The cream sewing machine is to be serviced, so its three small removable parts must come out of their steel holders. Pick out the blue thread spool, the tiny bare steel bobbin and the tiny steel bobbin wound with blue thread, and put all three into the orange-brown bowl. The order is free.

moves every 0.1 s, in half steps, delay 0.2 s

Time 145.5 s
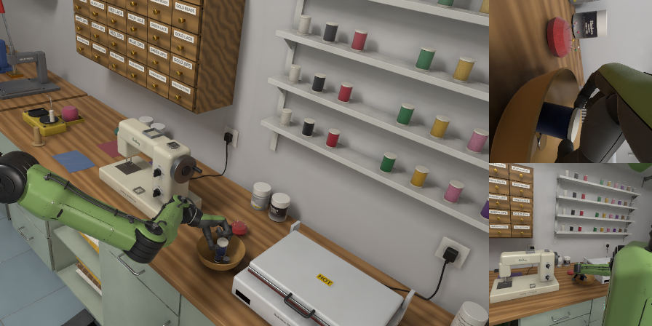C529 R515730514559567455566493575029t516516608i517576608m506544565r490542558e458675448

hold
Rr500500502
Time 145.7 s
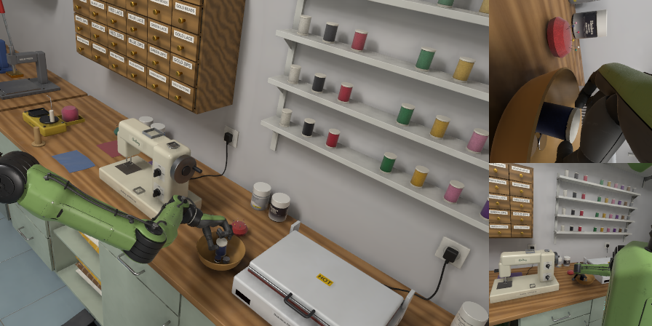C529 R515730514559567455566493575031t516515608i516578608m506543570r490541562e458675448

Rm500500501
hold
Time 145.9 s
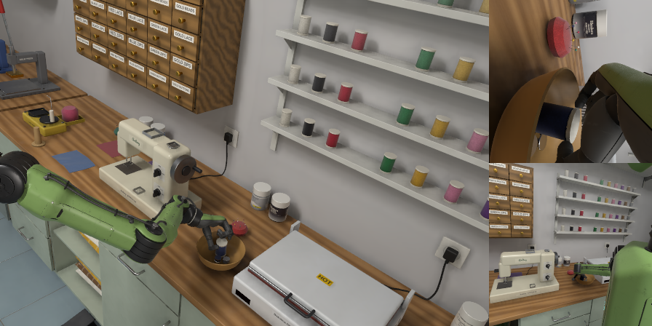C529 R515730514559567455566493575031t516515608i516578608m506543573r490540565e458675448

hold
R500492500500506500500
R500484500500514500500
R500474502500520500500
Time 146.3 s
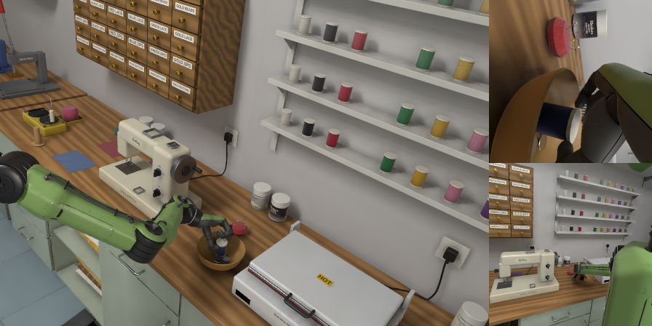C529 R515730514559567455566493575031t516515608i516578608m506543574r490540566e458675448

R496466501500522500500t499497504i499504507
R483458492493508495500t499493511i499508516
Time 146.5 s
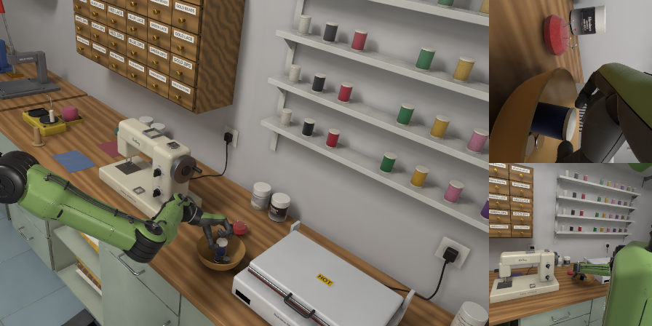C529 R515729514556567452569493572031t516515608i516578608m506543574r490540566e458676449

R465456483484492490500t500490514
R447458471480484487500t500493511
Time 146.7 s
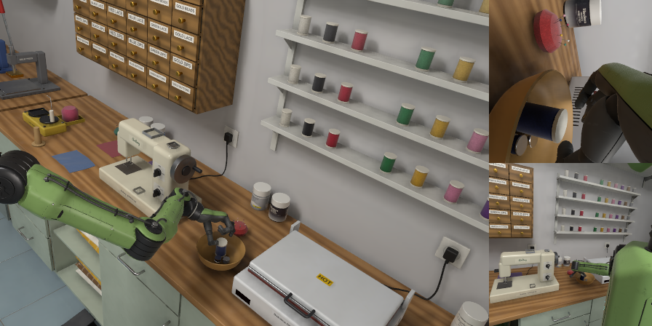C529 R514725514552567447575493566032t516515608i516579609m506543574r490540566e457677452

R434464465480484487500i500503502
R428468462480484489500
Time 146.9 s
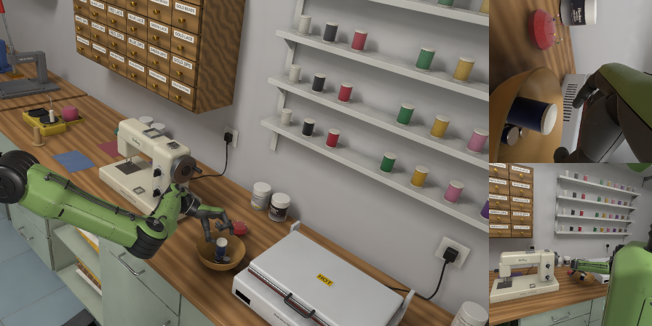C529 R511721513556562445573494568042t515509618i515587622m506543574r490540566e459674450

R428468462482484488500t500499500
R434470463484486490500
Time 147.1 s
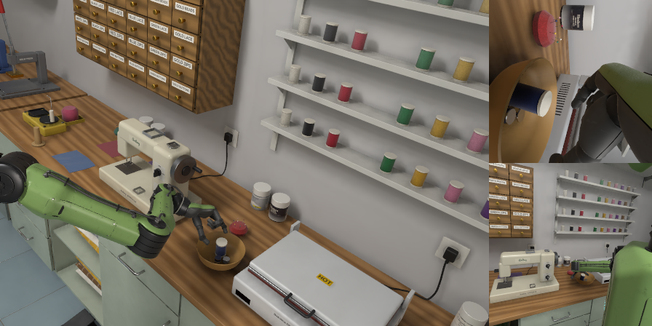C529 R504716509563555445568495573045t515505623i515587624m506543574r490540566e462669446

R442474466487490492500
R456480474491492495500t500499500
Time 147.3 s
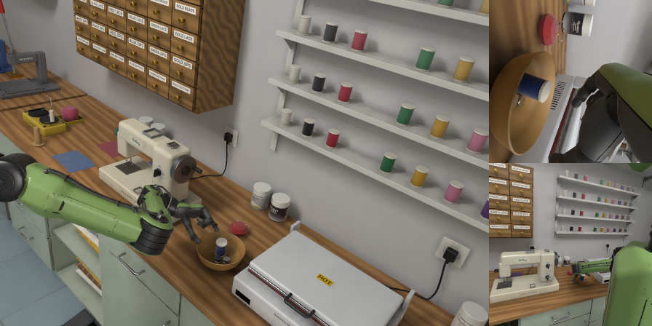C529 R496713505569548446563497577046t515506623i515589624m506543574r490540566e464664444

R469486482495494497500
R487492492498498498500
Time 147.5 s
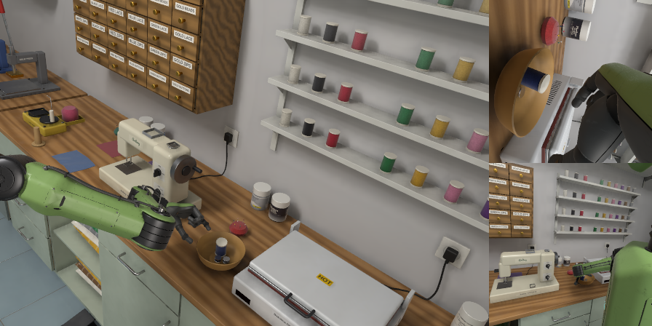C529 R490709501573543447560499580047t515504623i515589624m506543574r490540566e465660443

R497496496
hold
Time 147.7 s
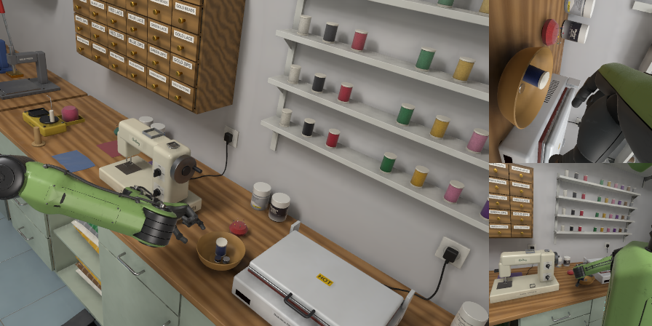C529 R487708499575541448557500582048t515504623i515589624m506543574r490540566e466657443

R500500500
hold
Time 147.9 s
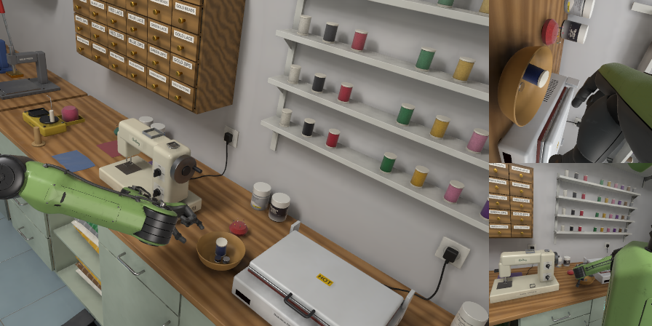C529 R486707499575541448557500582048t515504623i515589624m506543574r490540566e466657443

hold
hold
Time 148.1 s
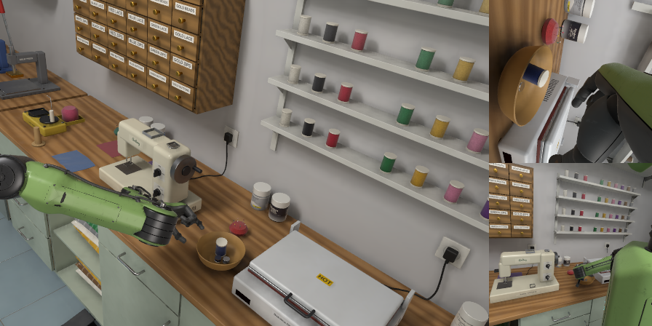C529 R486707499575541447558500582048t515504623i515589624m506543574r490540566e466657443

hold
hold
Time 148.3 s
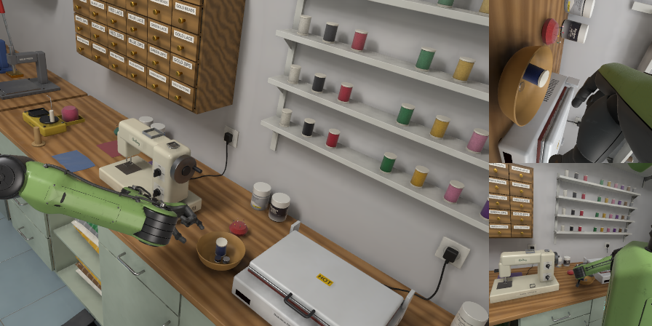C529 R486707499575541447558500582048t515504623i515589624m506543574r490540566e466657443

hold
hold
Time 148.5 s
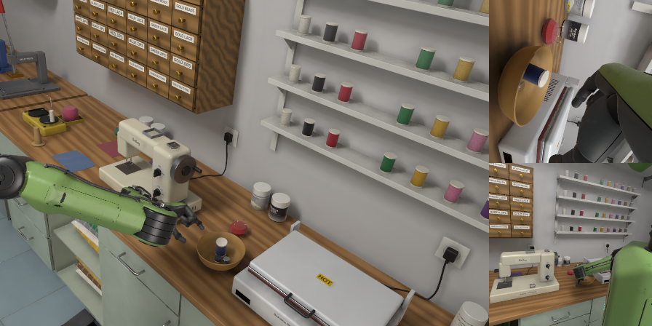C529 R486708499575541447558500582048t515504623i515589624m506543574r490540566e466657443

done
